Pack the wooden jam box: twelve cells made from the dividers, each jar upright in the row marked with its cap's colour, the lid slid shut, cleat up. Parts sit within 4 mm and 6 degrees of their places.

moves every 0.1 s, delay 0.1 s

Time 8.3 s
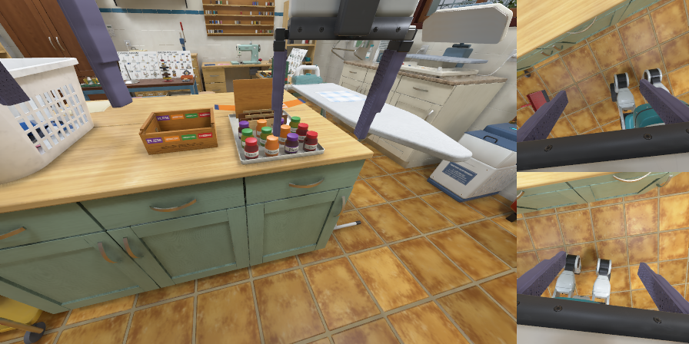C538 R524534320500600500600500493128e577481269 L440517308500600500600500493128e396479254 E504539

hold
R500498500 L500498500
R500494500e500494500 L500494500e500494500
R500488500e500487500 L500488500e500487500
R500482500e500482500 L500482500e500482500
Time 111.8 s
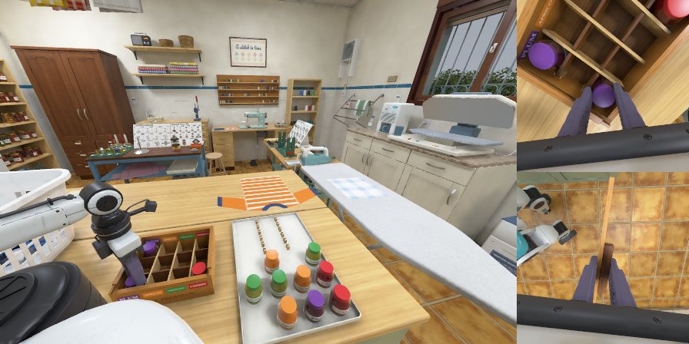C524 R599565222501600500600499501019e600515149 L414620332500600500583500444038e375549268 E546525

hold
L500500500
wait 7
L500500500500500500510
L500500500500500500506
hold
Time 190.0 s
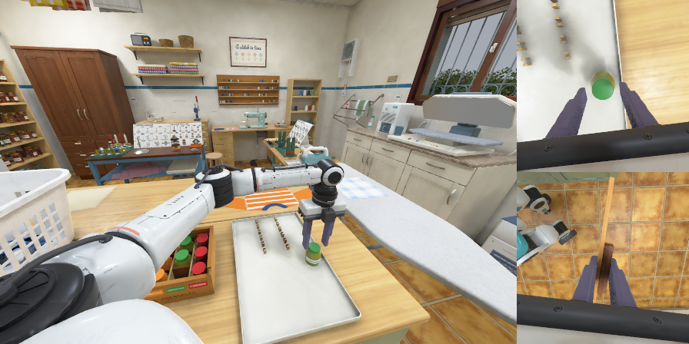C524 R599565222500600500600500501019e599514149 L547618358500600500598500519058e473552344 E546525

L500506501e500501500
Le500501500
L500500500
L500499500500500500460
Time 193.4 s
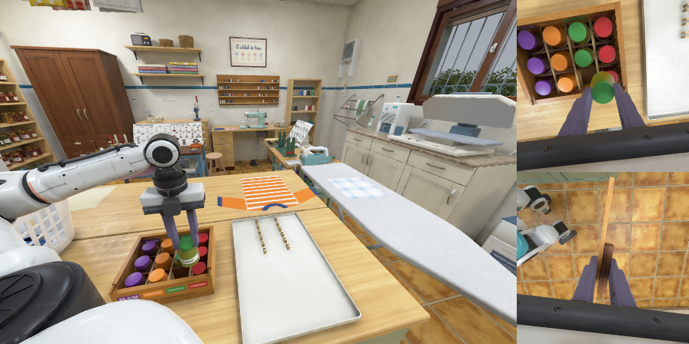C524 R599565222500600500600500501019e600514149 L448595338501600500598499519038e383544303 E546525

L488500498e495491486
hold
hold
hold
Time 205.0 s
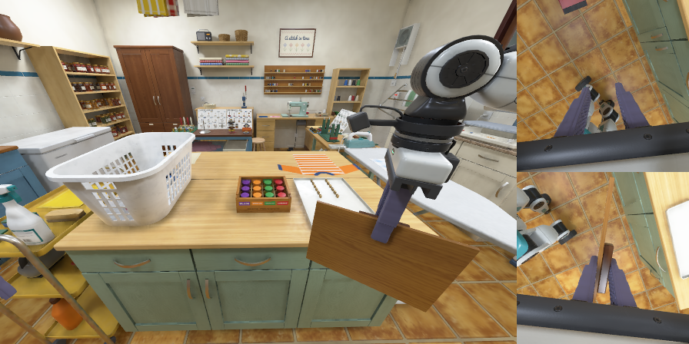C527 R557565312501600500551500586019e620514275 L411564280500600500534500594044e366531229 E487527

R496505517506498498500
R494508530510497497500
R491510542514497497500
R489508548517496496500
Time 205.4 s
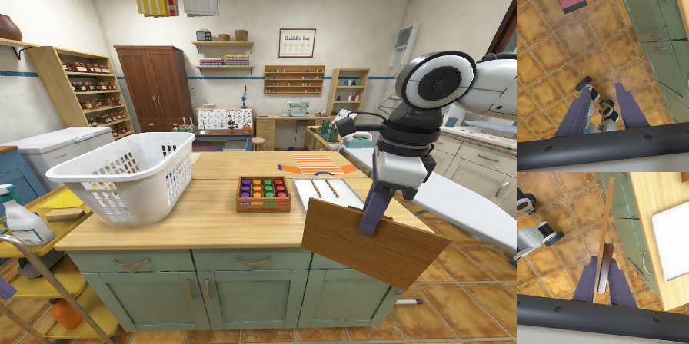C527 R555568322504599512548488587019e618513277 L411564280500600500534500594044e366531229 E487527

R488505549518495496500e486495510
R488504547518495496500e486495509 Le501499499
R487504545518495496500e486496511
R486506543518495496500e486496513
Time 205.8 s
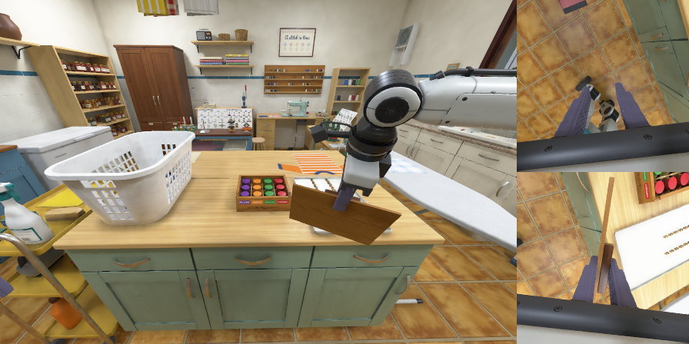C527 R550569342509593537540463584019e612509283 L411563280500600500534500594044e367530229 E487527

R486509542518495496500e486498513
R485510539518495496500
R484511536518495495500
R483513533518495495500e485511520
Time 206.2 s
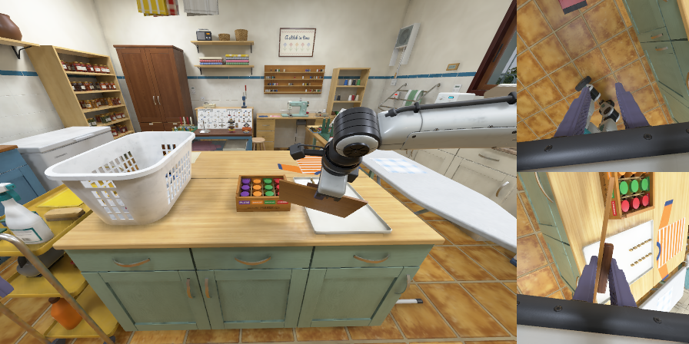C527 R543573360511579560531439573019e605508289 L411563280500600500534500594044e366529229 E487527

R482515531517495496500e484517522
R481516528517495496500
R480517525518495496500e480520522
R479519521518495496500e481527523
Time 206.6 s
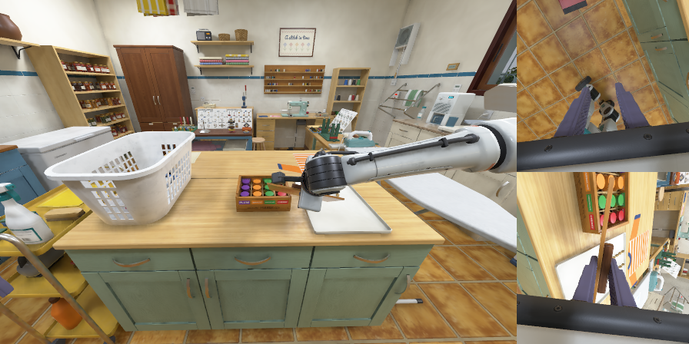C527 R536580373511560579521421557019e597514298 L411563280500600500534500594044e366529229 E487527

R479520518518495496500e478529522
R479520514518495495500e479533520
R478519510517495495500e478537518
R477517507517495496500e478539515
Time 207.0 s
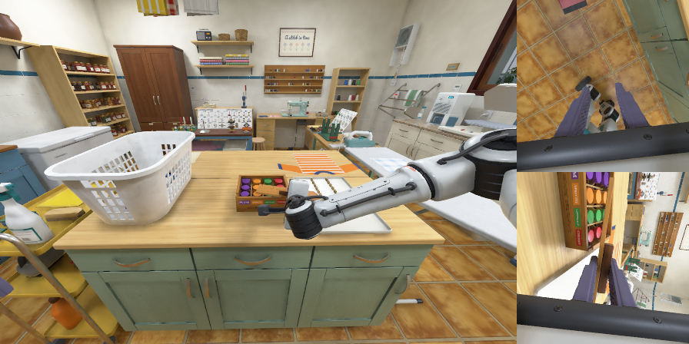C527 R527589380508536593511407535019e588526308 L411563280500600500534500594044e367529229 E487527

R476514503518495496500e477538512
R475511498517495496500e477539509
R473511494516495496500e478540505
R474520489513496497500e478543502
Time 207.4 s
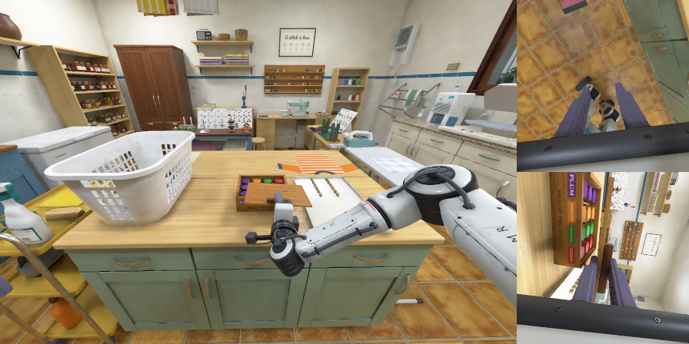C527 R516594381503511599503401511019e577543313 L411562280500600500534500594044e367529229 E487527

R477528486509497498500e478541499
R484527488
R491519493
R497510496e497510498
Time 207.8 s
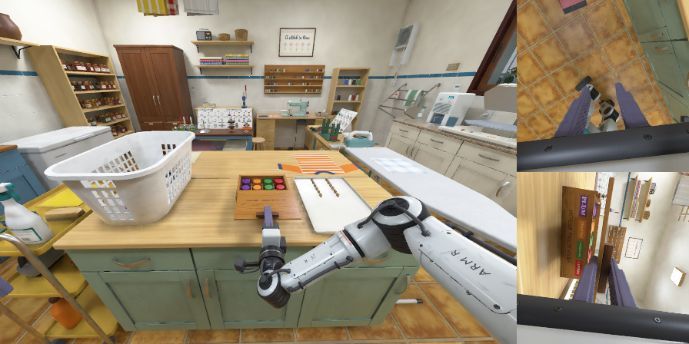C527 R507605376500500600501400500019e568560313 L411563280500600500534500594044e367529229 E487527

Re501504499
hold
hold
R496501501501500502500
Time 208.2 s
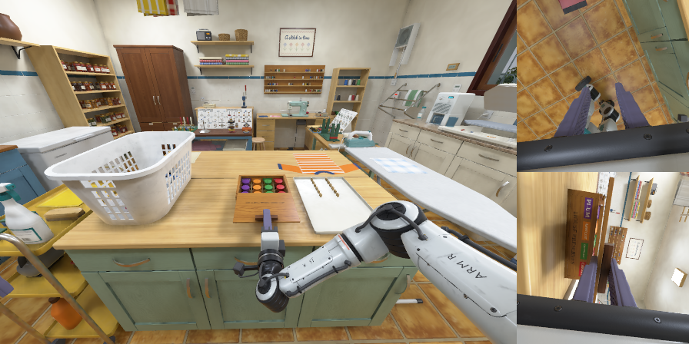C527 R507607376500501600500400501019e567562313 L411563280500600500534500594044e367529229 E487527

R494503502501500504500
R495506502
R498506501500499502500
R501505500
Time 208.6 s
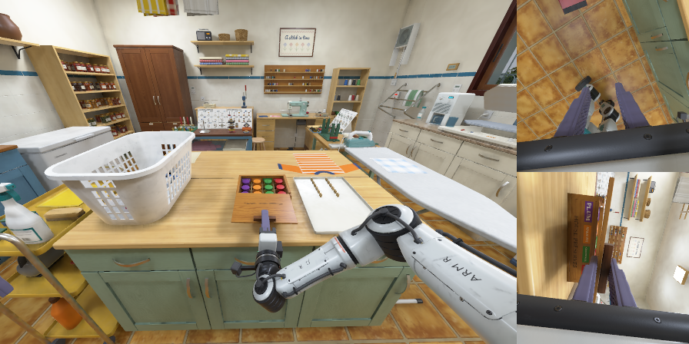C527 R505609377500500600504400500019e566564313 L411563280500600500534500594044e367529229 E487527

R504502500
R505501500
R505500500501500499500
R503502500501501498500
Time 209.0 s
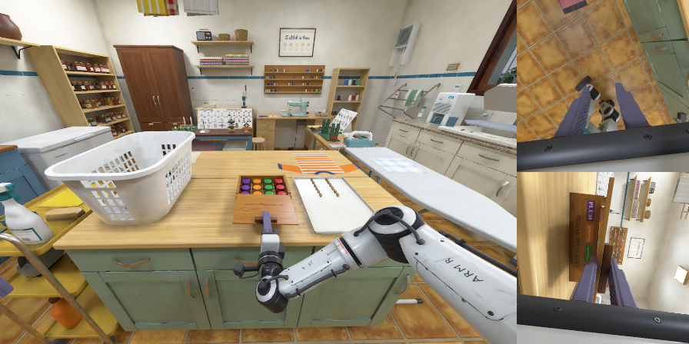C527 R507610377499500600505400501019e567565312 L411563280500600500534500594044e367529229 E487527

R501504500501501497500
R501506500500501497500
R501506500500501497500
R501504504
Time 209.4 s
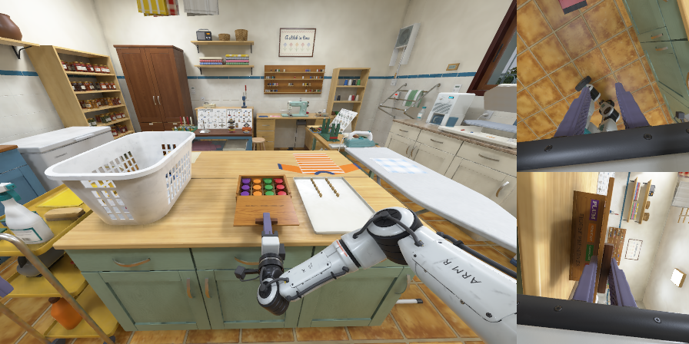C527 R507612377499499600500400499019e567566312 L411563280500600500534500594044e367529229 E487527

R500502507
R500502509
R500502510
R499502510
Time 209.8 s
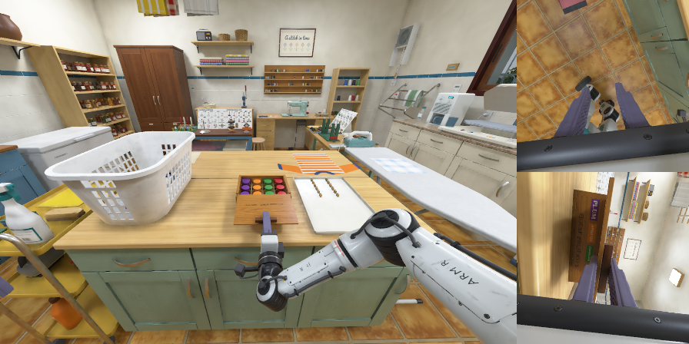C527 R507612380499498600500400498019e566566312 L411563280500600500534500594044e367529229 E487527

R499502508
R500502505
R500502502
hold
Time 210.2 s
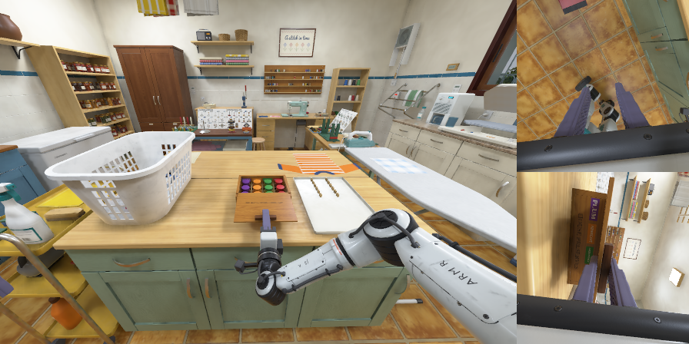C527 R506612382499498600500400498019e565566312 L411563280500600500534500594044e367529229 E487527

hold
R499500505
R499499510
R499498514
R499498518e497494502
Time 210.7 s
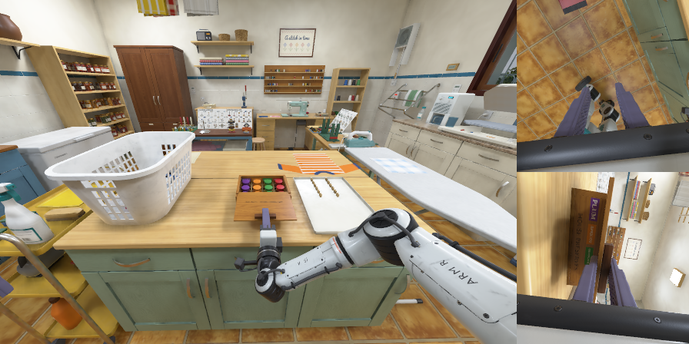C527 R506612384500499600500400499019e565566312 L411563280500600500534500594044e366529229 E487527

R500499525e495494502
R499499530
R499499532
R499499531
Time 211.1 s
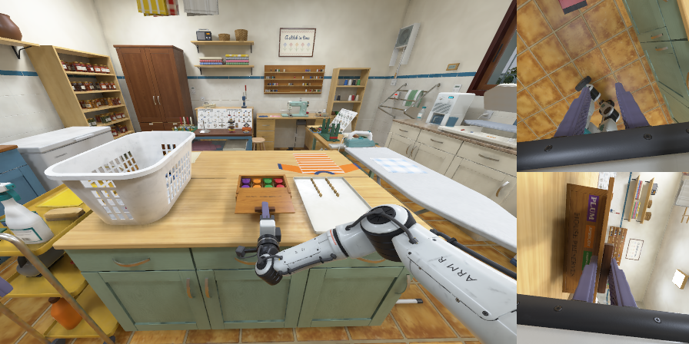C527 R506612395499500600500400500019e563564313 L411563280500600500534500594044e367529229 E487527

R500499526
R500499519500500500515
R500499510
hold
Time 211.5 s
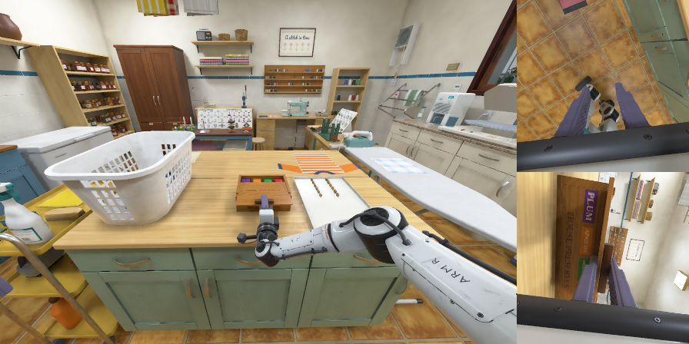C527 R506611406500500600500400500019e560565313 L411563280500600500534500594044e367529229 E487527

hold
hold
hold
R500501499
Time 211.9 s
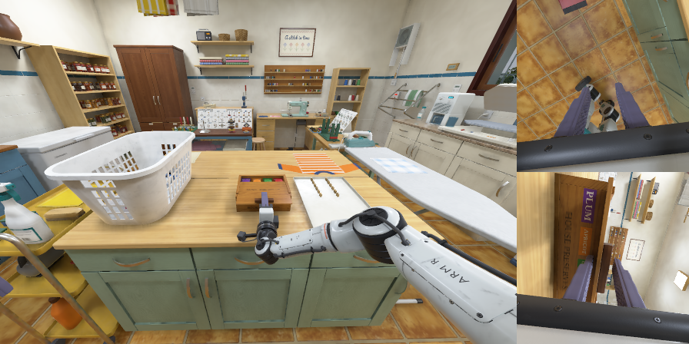C527 R506611407500500600500400500034e560565313 L411563280500600500534500594044e367529229 E487527

R500501493
R500500485e503496501
R500500477
R501499472
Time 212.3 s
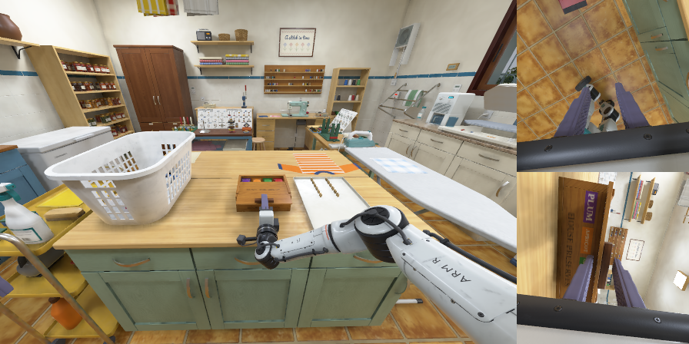C527 R506611402499500600500400500034e560565313 L411563280500600500534500594044e367529229 E487527

R501494477
R500487487
R499489500
R499494510
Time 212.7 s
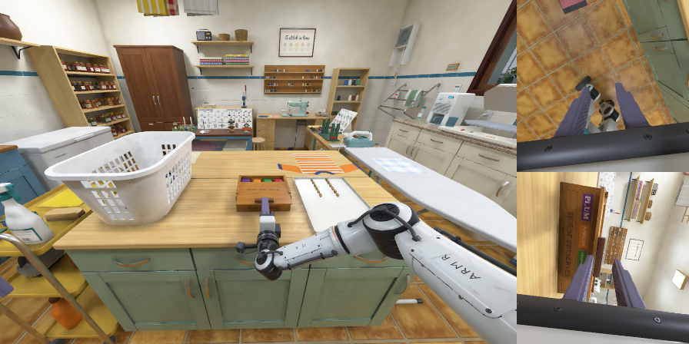C527 R506608394499500600500400500034e564563313 L411563280500600500534500594044e366529229 E487527

R500498515
R500499517e495497501
R500500519e493498501
R499500521e493500500
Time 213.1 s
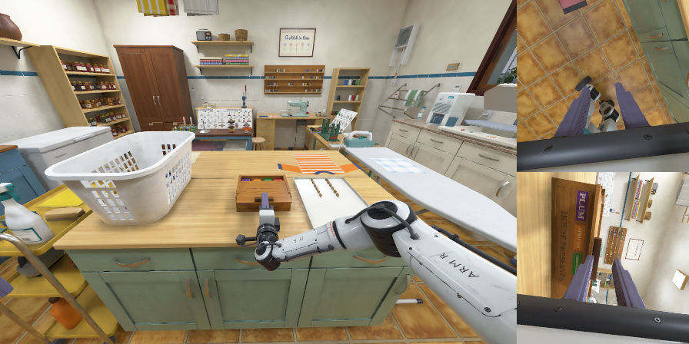C527 R506607401500500600500400500034e563562314 L411563280500600500534500594044e366529229 E487527

R500500518
R500501512
R500501509
R500500507
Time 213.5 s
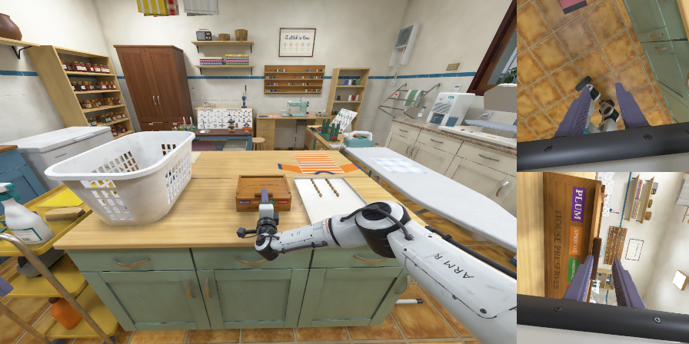C527 R506607408500500600500400500034e560562313 L411563280500600500534500594044e367529229 E487527

R500500507
R500500506
hold
hold
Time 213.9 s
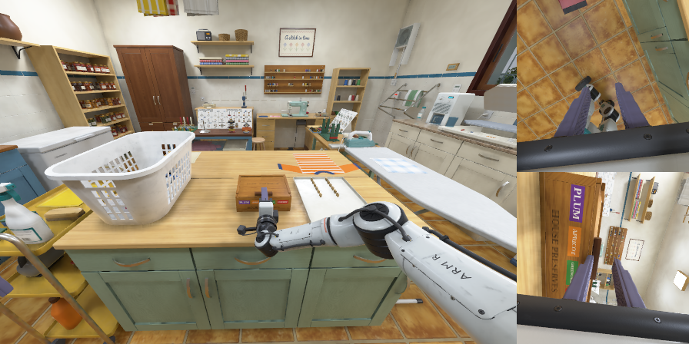C527 R506607410500500600500400500034e559563314 L411563280500600500534500594044e367529229 E487527

hold
R500500497
R500499490500500500526
R500497479
R500493470e512491501
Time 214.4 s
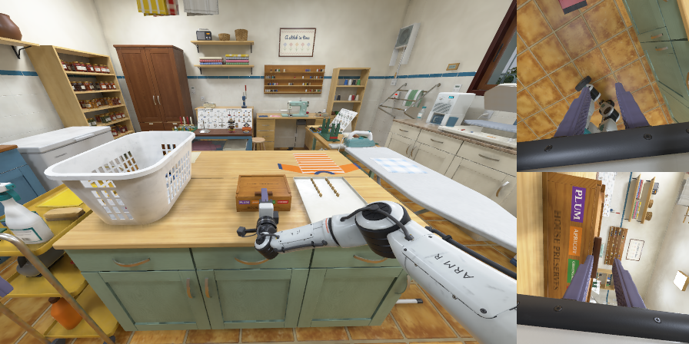C527 R506607407500500600500400500034e560563313 L411563280500600500534500594044e367529229 E487527

R500488468e511488502
R501484471
R500487479
R500491487
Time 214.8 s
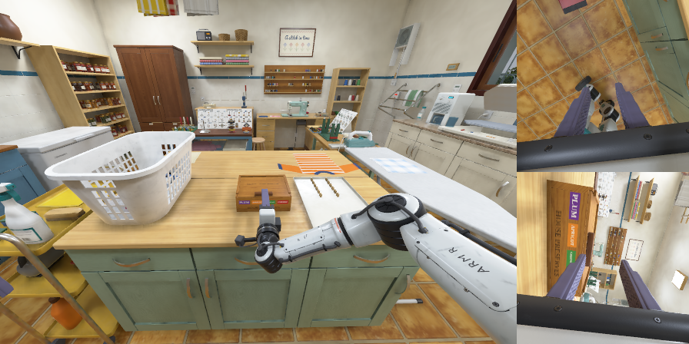C527 R506602394499501600500400501060e566558314 L411563280500600500534500594044e367529229 E487527

R500496494
hold
hold
hold
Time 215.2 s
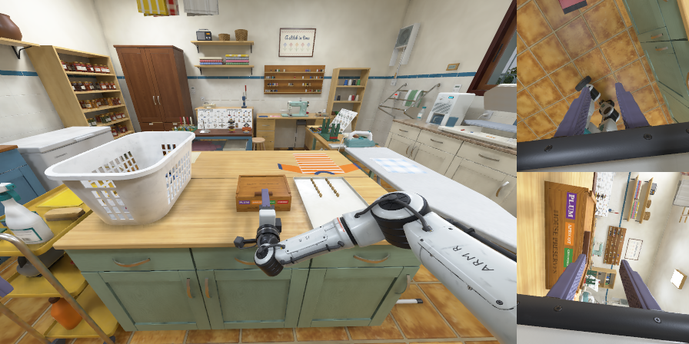C527 R506600392500500600500400500060e567557314 L411563280500600500534500594044e367529229 E487527

hold
hold
hold
hold
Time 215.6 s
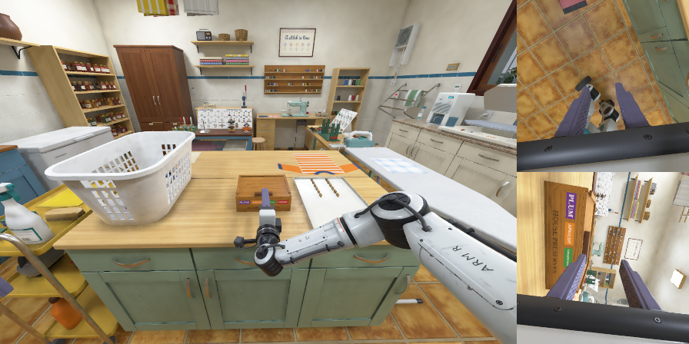C527 R506600392500500600500400500060e567557314 L411563280500600500534500594044e367529229 E487527

hold
hold
hold
hold
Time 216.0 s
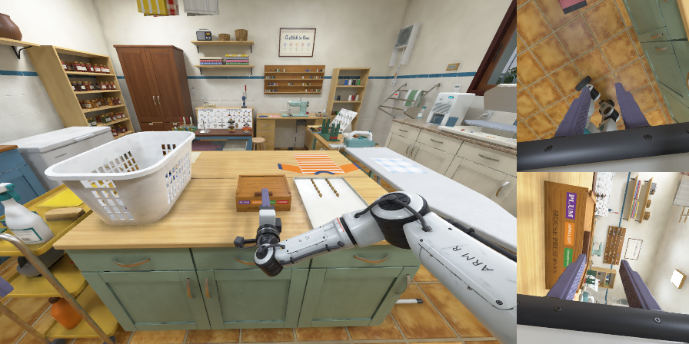C527 R506600392500500600500400500060e567557314 L411563280500600500534500594044e367529229 E487527

done
